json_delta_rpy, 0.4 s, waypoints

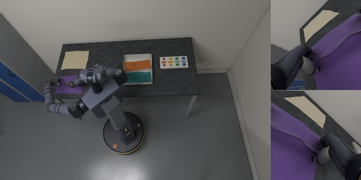R 543 58 18, 5 -5 -100, 71 -70 7, 20, tips 15 22 124, 15 71 125, 6 44 75, -10 40 66, -22 39 59. L 696 224 20, 5 -5 -100, -71 70 -7, 20, tips 15 -22 124, 15 -71 125, 7 -43 74, -10 -40 66, -21 -39 59. Base. Camera -722 121 1734, 40 -23 -88, -65 -76 -9

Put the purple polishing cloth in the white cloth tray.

{"right": {"position": {"x": 0.7, "y": -0.7, "z": -3.4}, "grip": 0.20, "thumb": {"thumb_x": 0.2, "thumb_y": -0.1, "thumb_z": 0.0}, "index": {"index_x": -0.2, "index_y": 0.1, "index_z": 0.0}, "middle": {"middle_x": 0.0, "middle_y": -0.1, "middle_z": 0.0}, "ring": {"ring_x": -0.2, "ring_y": 0.1, "ring_z": -0.7}, "little": {"little_x": 0.3, "little_y": 0.0, "little_z": 0.1}}, "left": {"position": {"x": 1.0, "y": -0.7, "z": -4.8}, "rotation": {"roll": 0.0, "pitch": 0.1, "yaw": 0.0}, "thumb": {"thumb_x": 0.2, "thumb_y": 0.1, "thumb_z": 0.0}, "index": {"index_x": -0.1, "index_y": -0.2, "index_z": 0.0}, "middle": {"middle_x": 0.0, "middle_y": 0.1, "middle_z": -0.5}, "ring": {"ring_x": 0.0, "ring_y": -0.1, "ring_z": 0.4}, "little": {"little_x": 0.3, "little_y": 0.0, "little_z": -0.4}}}
